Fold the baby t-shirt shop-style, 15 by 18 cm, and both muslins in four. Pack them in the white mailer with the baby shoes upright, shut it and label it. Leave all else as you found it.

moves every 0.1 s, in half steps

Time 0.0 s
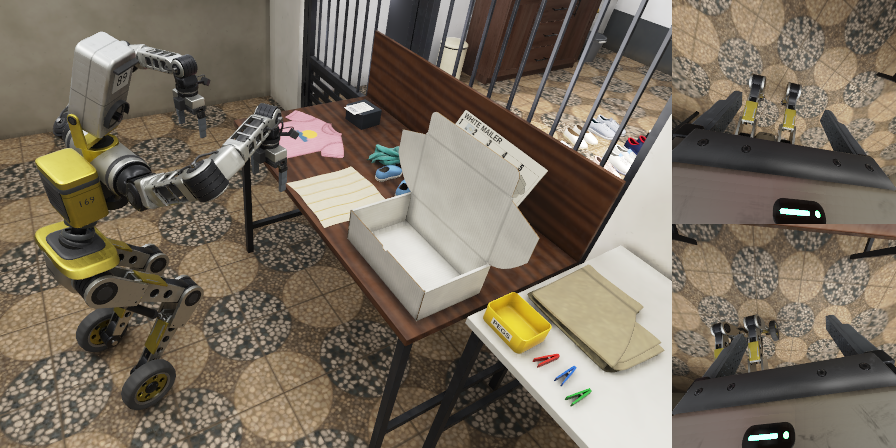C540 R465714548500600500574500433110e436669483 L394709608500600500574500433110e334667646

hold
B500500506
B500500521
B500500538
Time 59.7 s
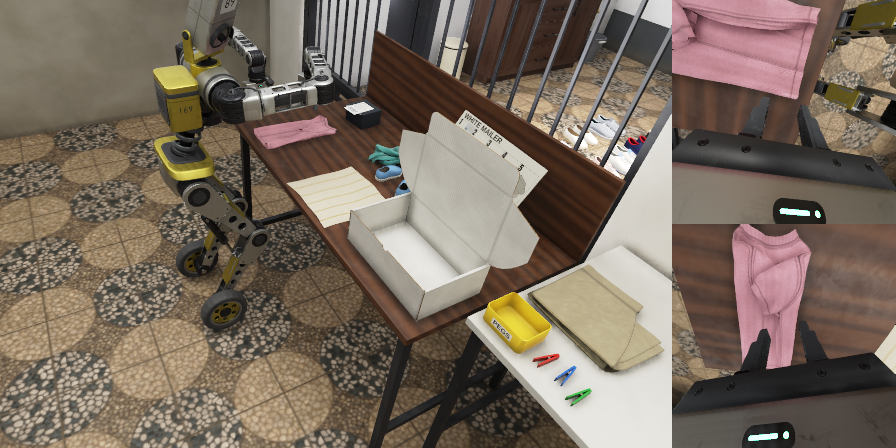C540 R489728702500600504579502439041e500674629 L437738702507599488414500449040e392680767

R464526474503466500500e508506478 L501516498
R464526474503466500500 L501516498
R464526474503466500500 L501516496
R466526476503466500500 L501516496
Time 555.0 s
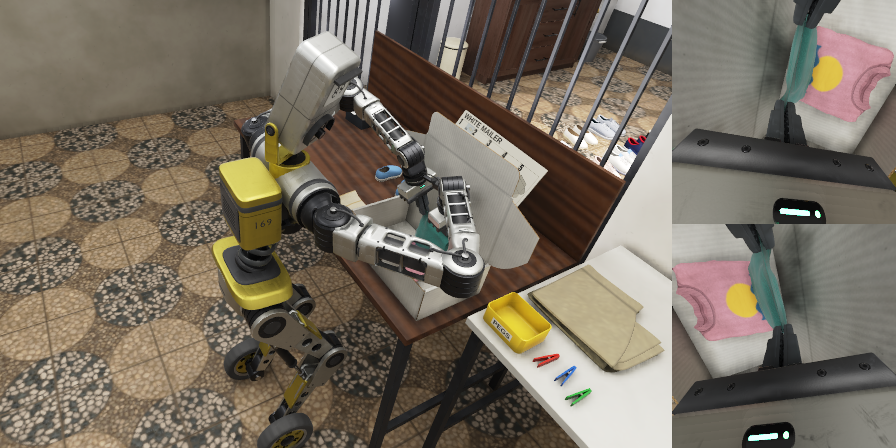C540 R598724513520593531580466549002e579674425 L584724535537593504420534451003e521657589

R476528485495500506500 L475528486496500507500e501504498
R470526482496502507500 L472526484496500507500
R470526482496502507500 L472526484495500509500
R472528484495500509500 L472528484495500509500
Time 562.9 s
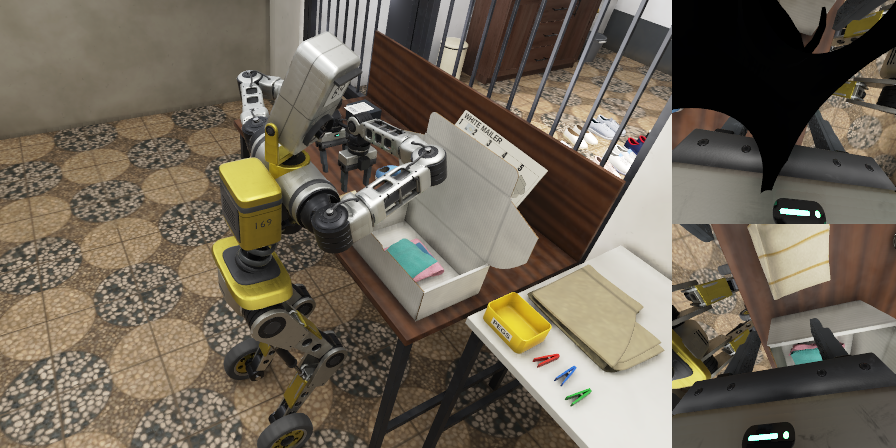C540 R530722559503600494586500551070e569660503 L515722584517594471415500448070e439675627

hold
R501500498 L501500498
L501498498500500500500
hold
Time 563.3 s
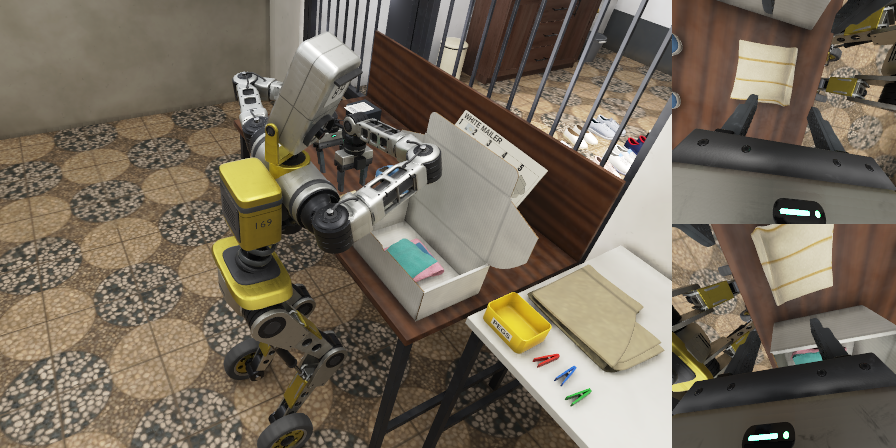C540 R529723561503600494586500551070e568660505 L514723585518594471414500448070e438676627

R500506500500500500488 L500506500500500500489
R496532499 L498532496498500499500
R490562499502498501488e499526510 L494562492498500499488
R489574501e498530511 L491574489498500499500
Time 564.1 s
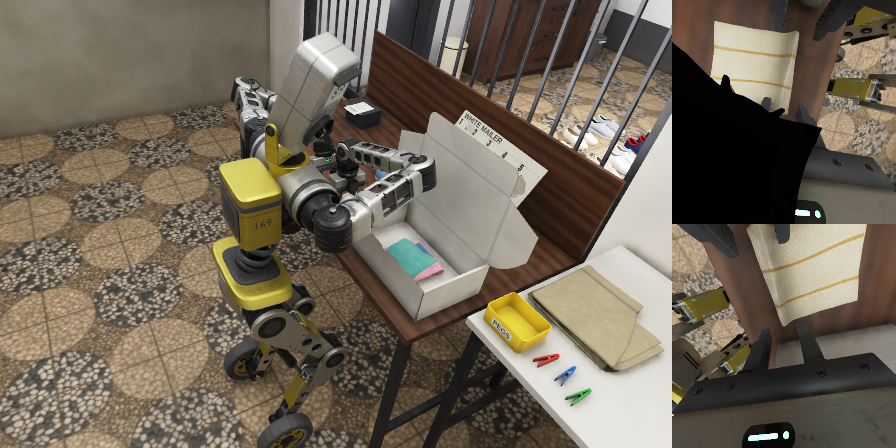C540 R526744561503600495585500552036e567672509 L512744582519593469414500448036e436681626

R499540502 L498540499
R500532500 L500532500
R500530500 L500532500
R500530500 L500532500e513502503
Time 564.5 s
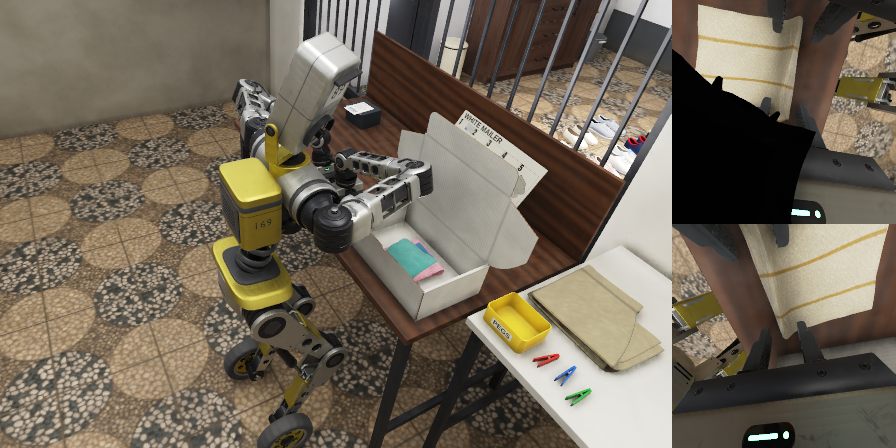C540 R525753561503600495585500552036e566677510 L512754581519593468414500448036e438682627

R500528500 L500530500e513500503
R500518500 L502518501
R500506500
hold
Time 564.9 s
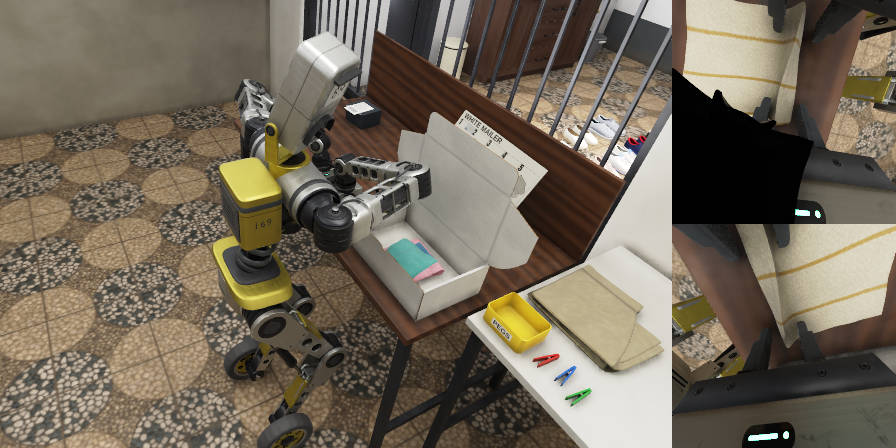C540 R525758561503600495585500552036e566679511 L512759581519593468414500448036e440683627

R500500500500500500492 L500498500500500500493
hold
hold
hold
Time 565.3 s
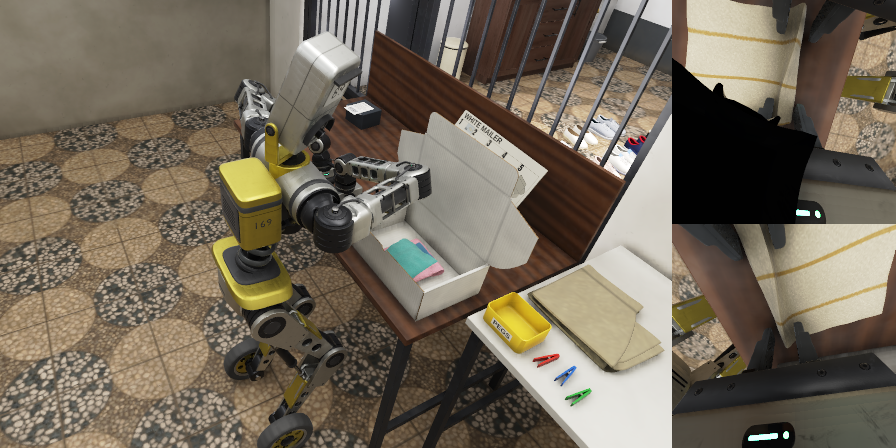C540 R525758561503600495585500552028e566679511 L512759581519593468414500448029e440683627

R500500500500500500493 L500500500500500500492
hold
hold
hold
R500500500500500500493 L500500500500500500493
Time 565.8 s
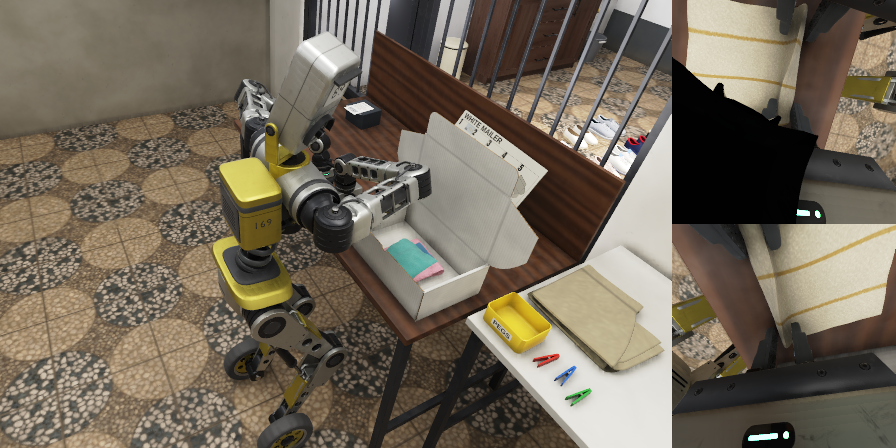C540 R525758561503600495585500552021e566679511 L512758581519593468414500448021e440683627

hold
hold
hold
R500500500500500500494 L500502500500500500494
hold
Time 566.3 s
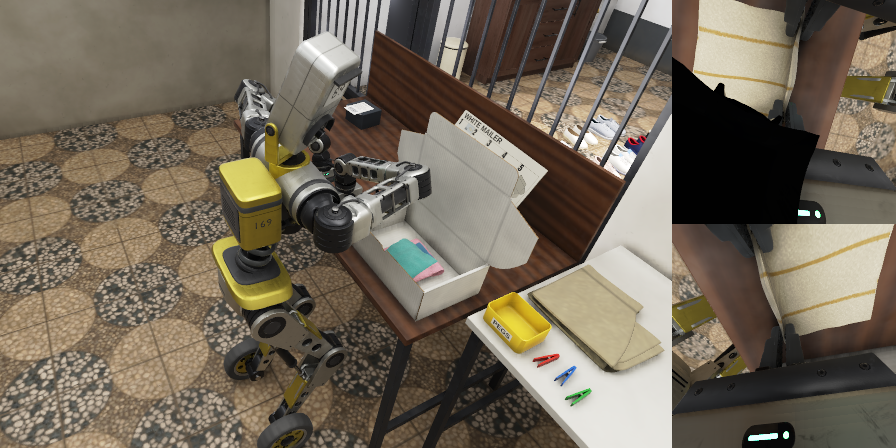C540 R525758561503600495585500552007e566679511 L512759581520593468414500448007e440683627

hold
R501500498500500500495 L499500502500500500495
hold
hold
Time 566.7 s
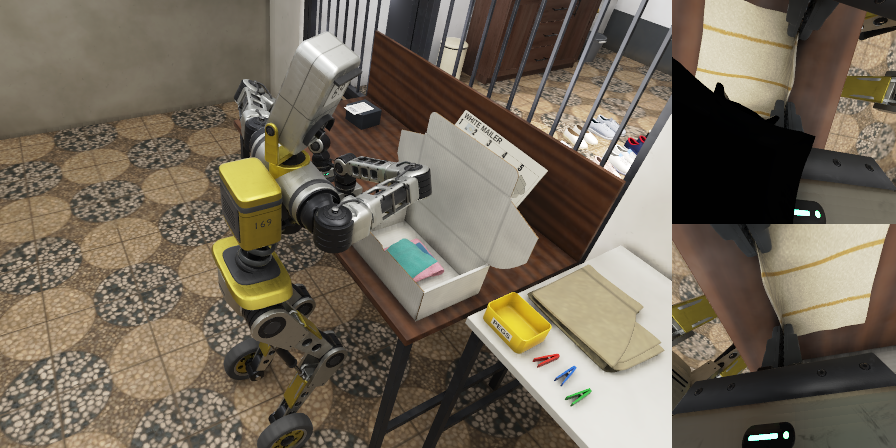C540 R525758561503600496585500552003e566679510 L512758581520593468414500448003e440683627

hold
R503498500 L500498500
R506482502 L505484504
R510466504e504476495 L509466508e498494499
R510460504e505472494 L511458509e494492500
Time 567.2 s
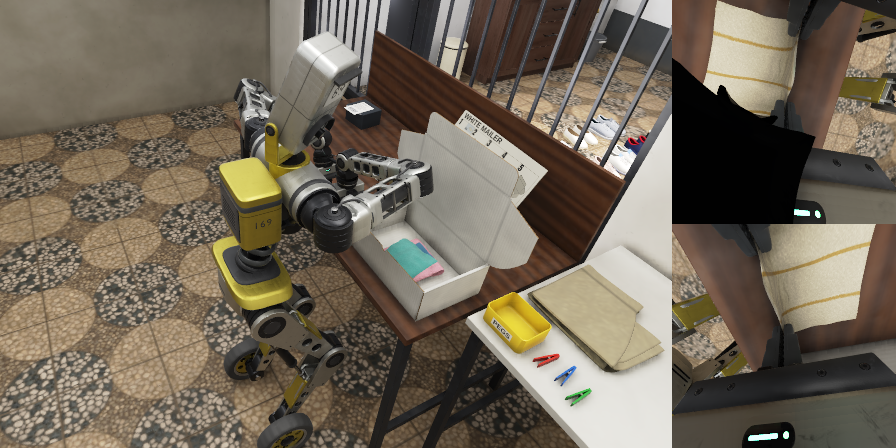C540 R526753562503600496585500552003e566676510 L513754582520593468414500448003e439682627

R510460504e505476494 L509458508e499492502
R512460505e504478493 L511458509e501488498
R512462505 L511462509
R507478501 L506476505
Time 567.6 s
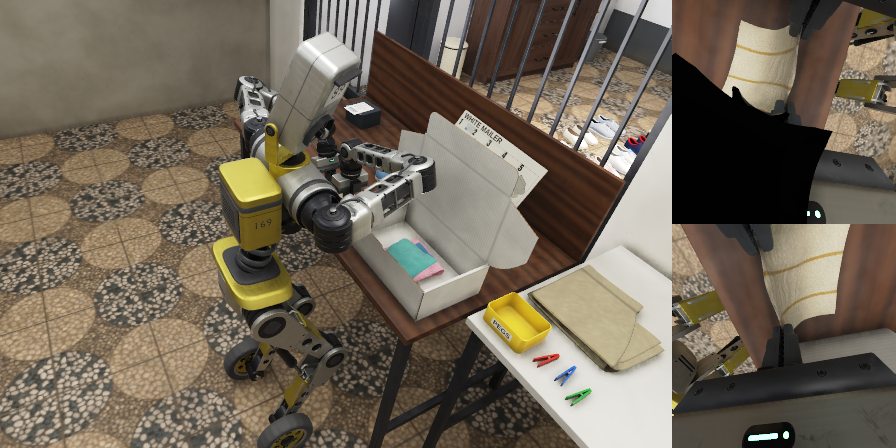C540 R528745563503600496585500552003e567671509 L515745584520593468414500448003e439680627

R504494498
R501500498
hold
R501496498 L500496503
R509478502500500500500 L506478505
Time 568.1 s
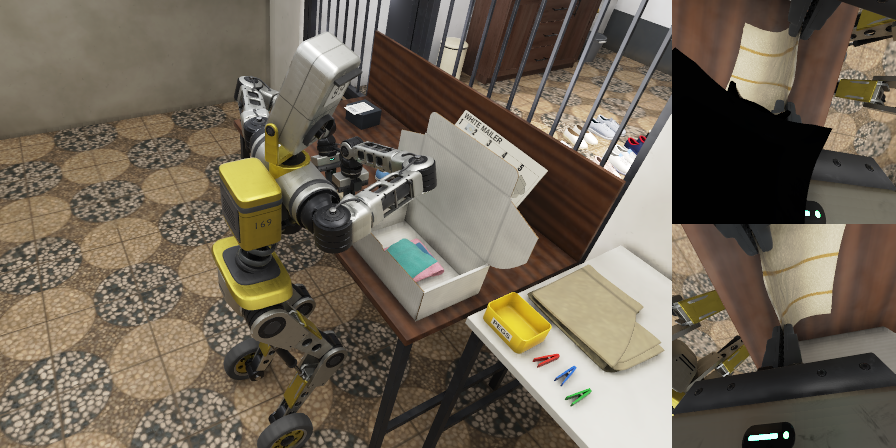C540 R528744563503600496585500552003e567671508 L516745584520593468414500448003e439679627

R515456505503500500500 L513456509504500501500
R516446506504500498500 L516446512507500501500
R518444507504500498500 L516444512508500499500
R518446507504500498500 L515444513
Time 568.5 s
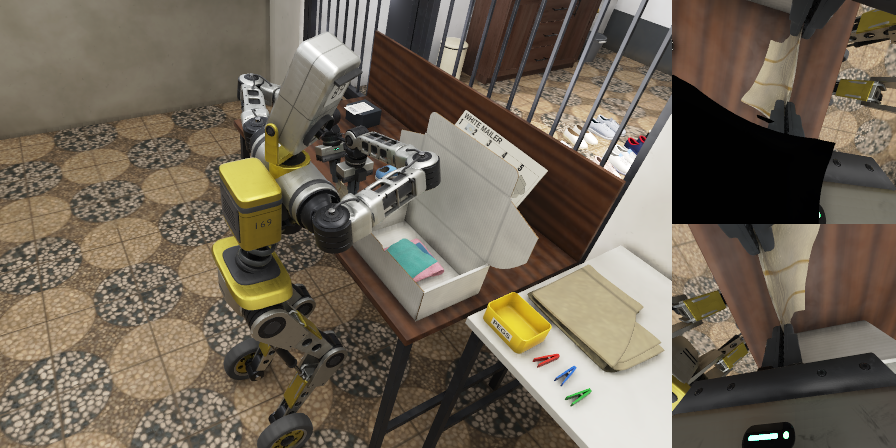C540 R532733565503600499585498552003e569666506 L519734586520594472414502448003e441677628

R518446507504500498500e502470489 L516444512506500500500
R518444507504500498500e499466489 L516444512507500501500
R519442506 L515442510507500501500
R517440499503500497500 L515440505504500498500
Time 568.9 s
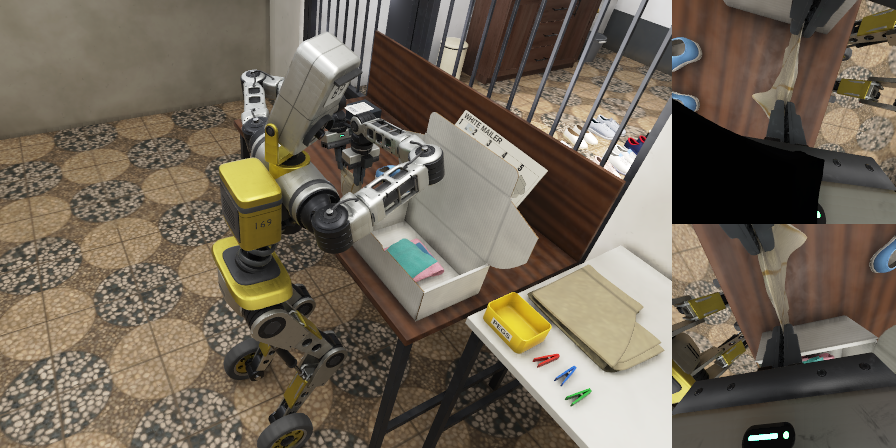C540 R535723566504600503585495552003e569659503 L522723587520595475414504448003e445674628

R517438493 L514438499503500497500
R516438490501502496500 L515436495503500497500
R516436490 L515436495504498498500
R516436490501500496500 L514436493504500498500e521470500
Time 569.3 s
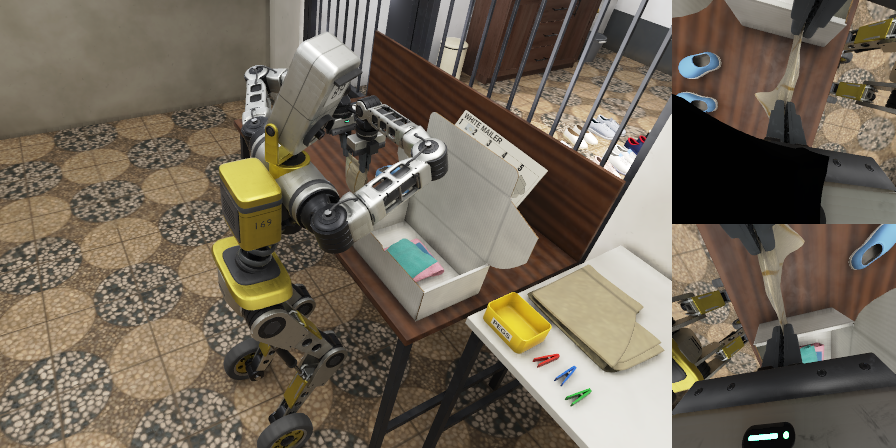C540 R538707565506600504585493552003e569653499 L526708586522595477415508448003e449670629

R518436489 L514436493503500497500e521468497
R516436490500500497500 L514436493503500497500
R519440487501500496500e494468482 L518440492
R533462468e514478459 L531462471504500498500
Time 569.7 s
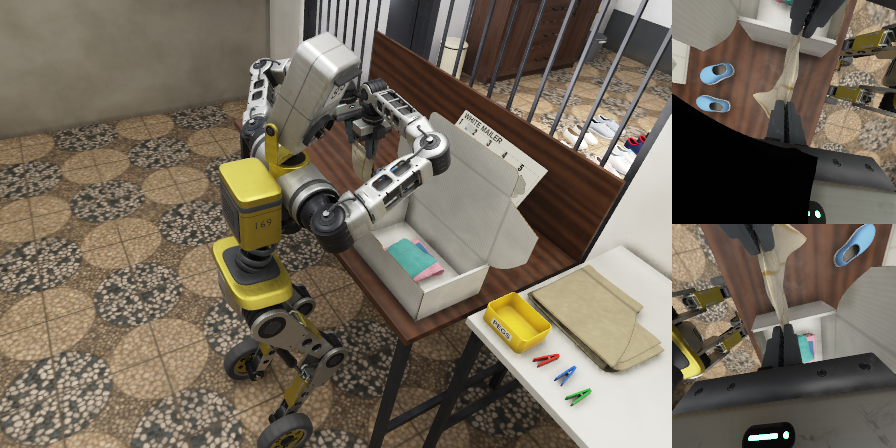C540 R542694563508599506585490552003e568647496 L529694584524595478415510449003e454663628

R549486447503500497500e532494438 L546486450507500498500
R555498436504500498500e539504425 L554498441
R556500435504500498500 L554500441506498500500
R555500436504500498500 L552500440507498498500
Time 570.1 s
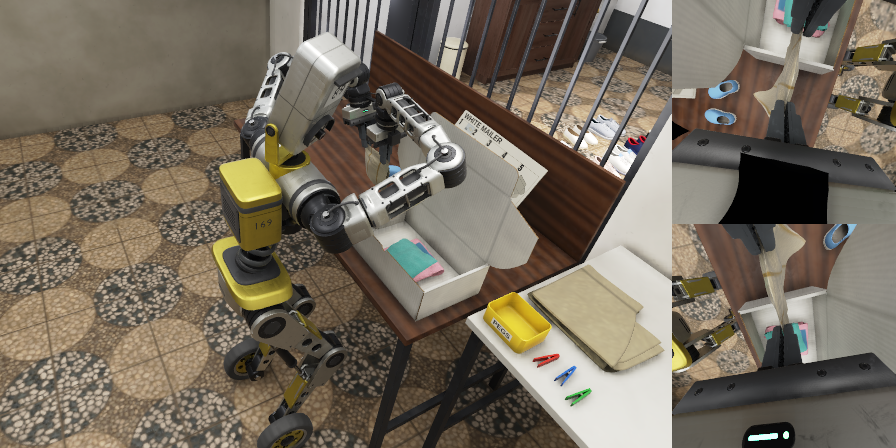C540 R552692552510599510585487552003e576647481 L540692572525595482415512449003e470656625

R555500436504500498500 L552500440
R556500435 L552500440504498498500e573470465
R553498435503500497500 L552500440507498498500e571466458
R553498435504500498500 L552500440507500498500e569470454
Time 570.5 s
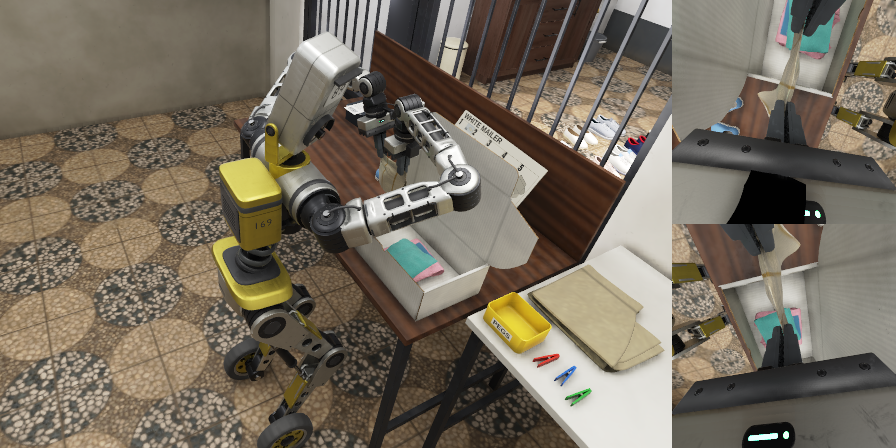C540 R564691538510599513584484552003e581650464 L551692559526595486416516449003e486650618

R555502436504500498500 L553502442507500498500
R554510446504500495500 L553510451505500497500
R554518456504502493500 L551520459505500494500
R552522461504502490500e497518445 L549526465505498491500
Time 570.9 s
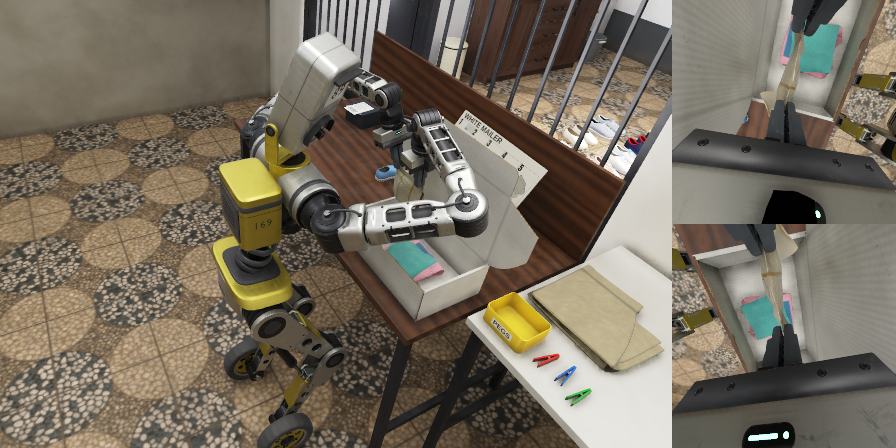C540 R575693527513598517584480551003e583655449 L563693548529595489416520450003e500647609

R552524461504500490500e495516445 L549526465505498491500
R554524459504500493500 L550524464507500492500
R554524459504500493500 L551526465507500492500
R552524461504500490500 L551526465507500492500
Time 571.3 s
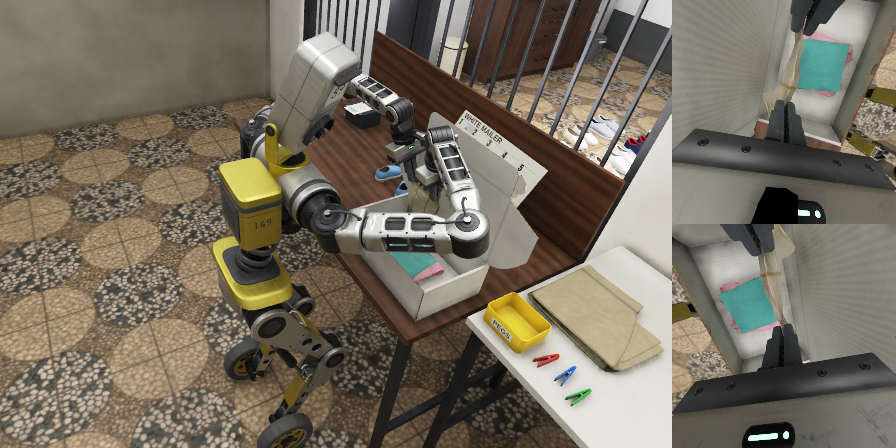C540 R586698519519596520582473550003e582660437 L573698540535593492417526450003e509648600

R550526464504502490500 L549526468505500491500e534502458
R541530477504502493500 L537532482505500491500
R528534492502500494500 L524536497505500494500
R521538500502500494500 L519538506504500495500
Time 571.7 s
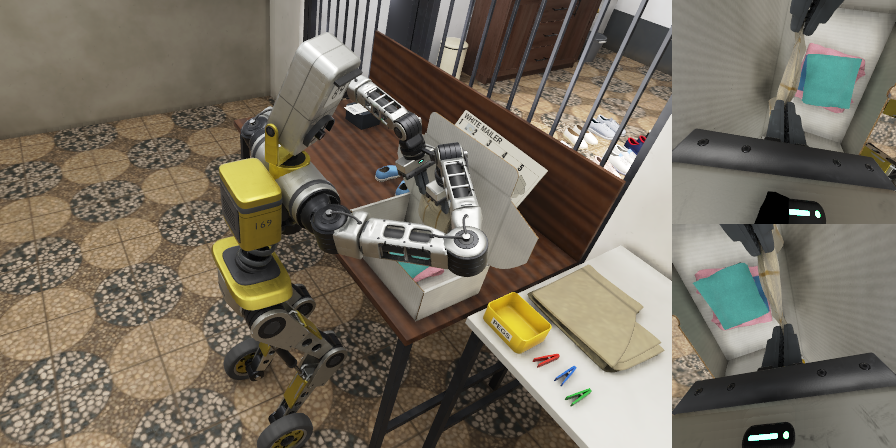C540 R594704514524594523581468549003e580665431 L582705535540592495419533451003e515650594

R523540501502500494500 L519540506504498495500
R523540501502502494500 L520540504505498494500
R518538500502502494500 L517540504504500495500
R510536498 L506540502
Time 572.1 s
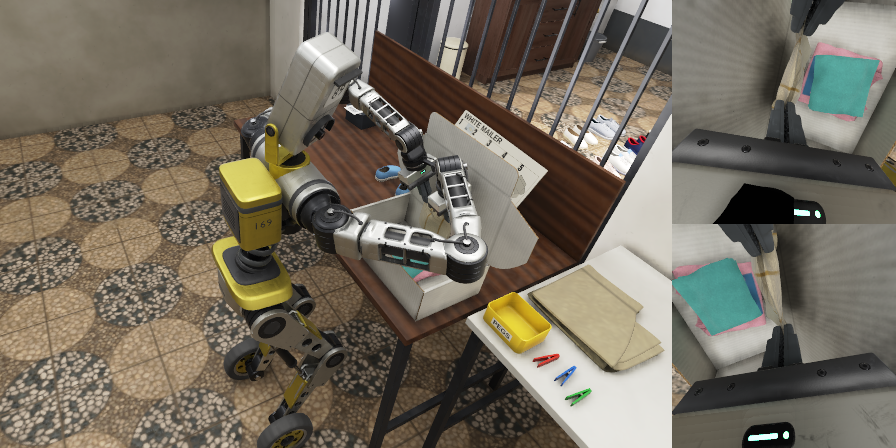C540 R598713515527593525580464548003e581669430 L586713536543590497420537452003e517654593

R500536494499500502500 L497538500500500503500
R495536493497500503500 L493538499499500504500
R495536493497500503500e500508497 L491536498499500504500
R486532488496502505500e498504496 L482534493498500506500
